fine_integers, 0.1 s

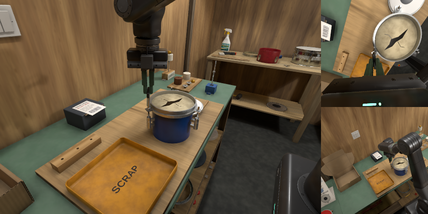R 574 10 1015, 0 0 -100, -82 -57 0, 7. Base. Camera 269 395 1230, 48 -72 -49, -82 -57 2
57408,1020,101535,-27859,14498,1,690,0,0,0

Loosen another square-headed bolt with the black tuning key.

57362,901,101564,-30581,7130,22,22,0,-5,-1
